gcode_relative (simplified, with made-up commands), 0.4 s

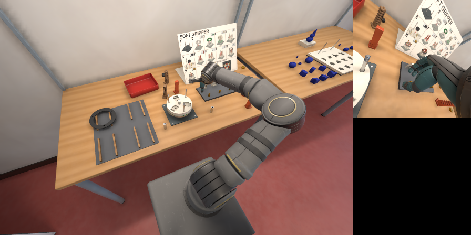R 523 -232 103, 0 0 -100, 88 -48 0, 27, tips 12 19 104, 18 59 105, 3 59 105. Base. Camera 8 130 663, 55 -22 -80, -38 -93 0

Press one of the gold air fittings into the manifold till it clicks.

G91 G1 X6.9 Y-45.9 Z-26.6 A0.7 B-0.1 C-0.3 S27.6
